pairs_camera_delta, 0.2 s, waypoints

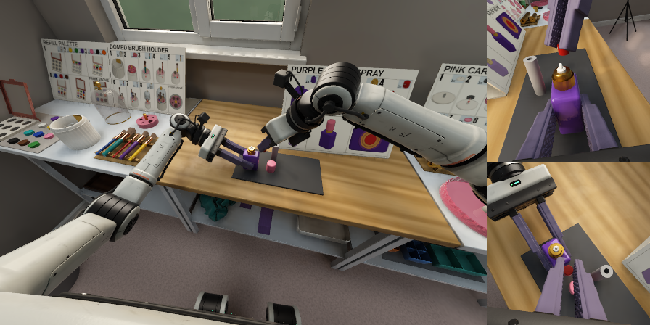R 63 -50 495, -32 25 91, 81 -43 40, 14. L 25 -4 563, 88 44 17, -23 71 -67, 34. Base. Camera 444, 0 -69 -73

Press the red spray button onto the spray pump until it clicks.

R: position x=-27 y=-22 z=-9 rotation rx=+0.0 ry=+2.4 rz=+2.5 grip=-6 | L: position x=+0 y=+0 z=+0 rotation rx=+0.0 ry=+0.1 rz=-0.1 grip=-10
